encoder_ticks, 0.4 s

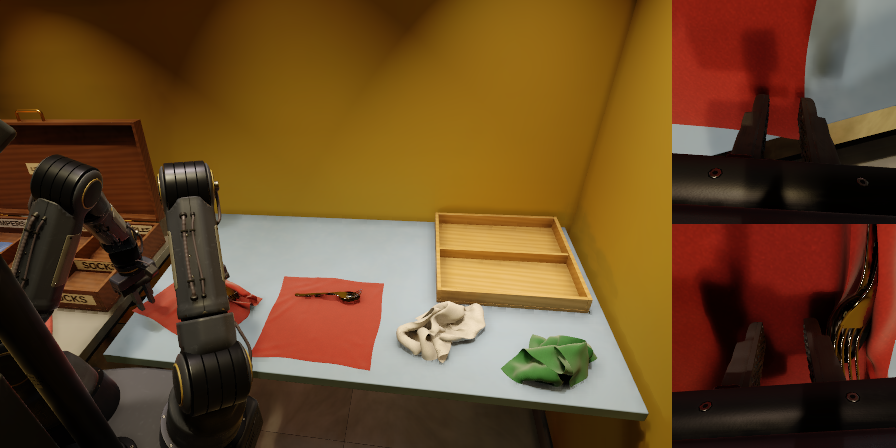R joints -37 53 -11 101 -22 36 -13, 436 3 795, 8 -4 -100, 87 -48 8, 30. L joints -48 51 -61 117 -143 -39 35, 402 196 816, 0 0 -100, -92 40 0, 23. Torso joints 465. Base. Camera -357 -533 1634, 81 18 -56, 17 -98 -7
1622,2650,1923,3192,1802,2462,1897,30,1506,2623,1358,3374,422,1608,2449,23,465,0,0,2048

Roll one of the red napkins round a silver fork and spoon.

1629,2655,1922,3185,1802,2464,1894,39,1505,2623,1358,3374,422,1607,2450,23,465,0,0,2048
